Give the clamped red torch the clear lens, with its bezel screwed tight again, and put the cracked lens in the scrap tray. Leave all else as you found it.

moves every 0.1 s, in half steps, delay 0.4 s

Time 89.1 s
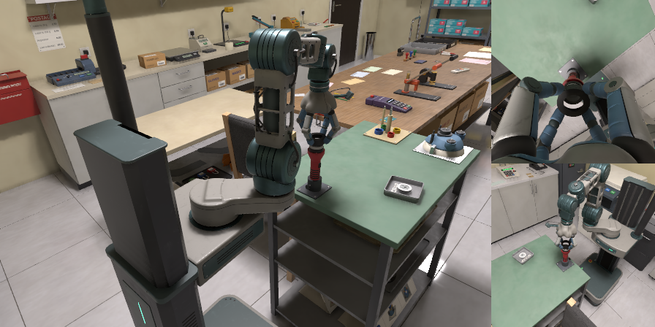C530 R553620500500600500433500426051t500465656i536500657m500536657r465500657e516538441

R500516500
R499514499
R500512500
R500510500
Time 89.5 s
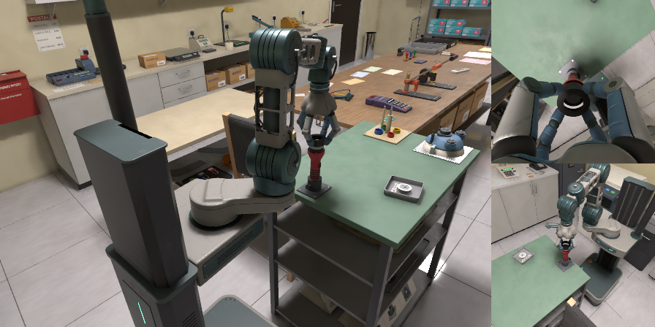C530 R553622500500600500433500426051t500465656i536500657m500536657r465500657e516538441

R500506500
Rt500514495i474500489
hold
hold
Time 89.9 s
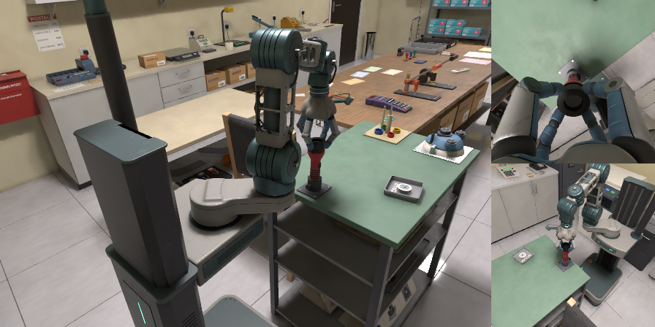C530 R553625500500600499433499426051t500465656i536500657m500536657r465500657e517538442

R501502501501544499500
R501502501501588499500
R501502501500608500500
R501502501500608500500
R501502501500608500500
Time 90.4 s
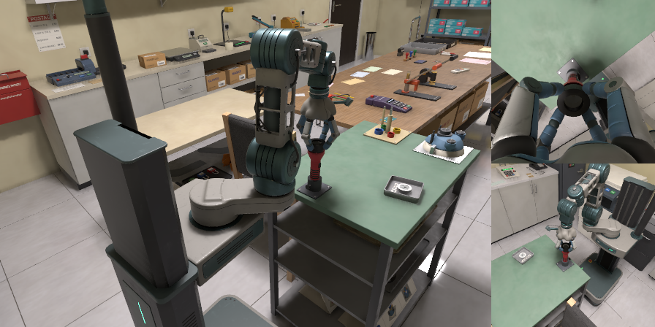C530 R553625500500600500430500428051t500465656i536500657m500536657r465500657e516538442

R500502500501608499500
R499502501500608500500e496500501
R500500503500608500500
R500500503500608500500
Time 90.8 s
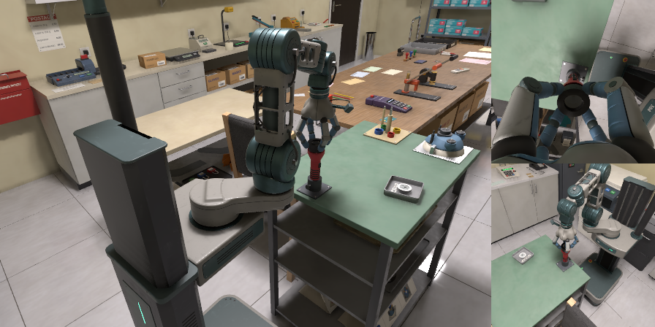C530 R553625500500600500400500508051t500465656i536500657m500536657r465500657e515538443

R500502503500608500500
R500502503500608500500
R500500503500608500500
R500500503500606500500m501474488
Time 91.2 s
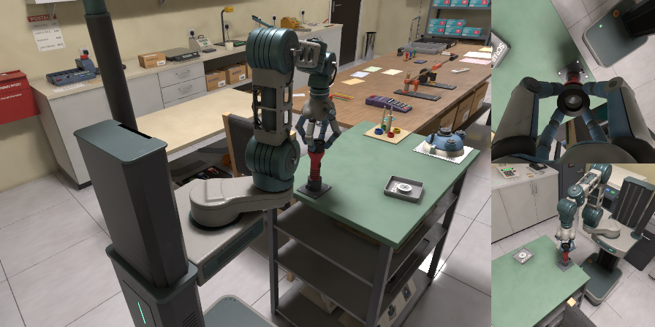C530 R553625500500600500429500571051t500465656i536500657m500536657r465500657e513538444

R500500503500606500500
R500500503500608500500
R500500503500608500500
R500500503500606500500
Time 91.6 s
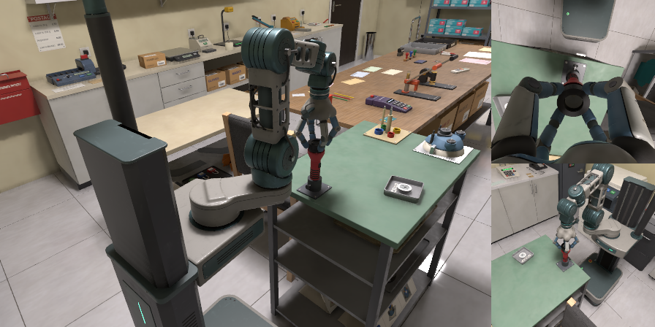C530 R553625500500600500503500600051t500465656i536500657m500535657r465500657e511538446

R500500503500606500500
R500500503500608500500e490500512
R501500504500608500500
R501500504500606500500
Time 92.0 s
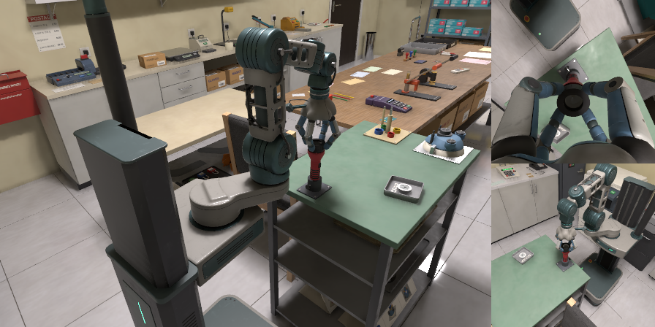C530 R553625500500600500574500568051t500465656i536500657m500535656r465500657e507538448

R501500504500606500500m501474489
R501500504500608500500
R501500504501608499500
R501500504500606497500
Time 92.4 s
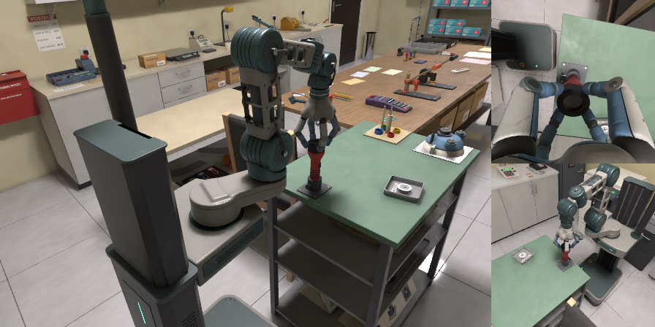C530 R553625500500600500599500484051t500465656i535500657m500535656r465500657e504538452

R501500504500606500500
R503500503500608500500
R503500503500608500500e487500518
R501500501500608500500
